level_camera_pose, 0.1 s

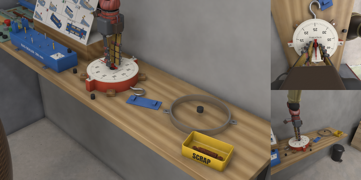R -89 640 1185, -1 100 -1, -70 -1 -71, 24. Camera 723, 0 55 84, 100 0 0
R478660546499600499430499429024

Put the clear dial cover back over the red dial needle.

R478659546
